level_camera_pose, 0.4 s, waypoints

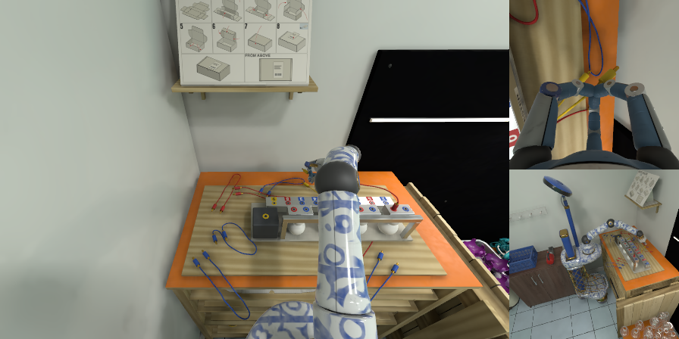R 262 639 716, -32 82 48, 49 -29 82, 0, tips 0 -6 133, 4 3 133, -7 4 134. Base. Head 0 40. Camera 1602, 0 64 76, 100 0 0
R566660429468582548549471582000t500500500i500500500m500500500 B500500500 E500500

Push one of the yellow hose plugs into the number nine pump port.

R554650432458580544535469588032t500525476i473484463m530482461
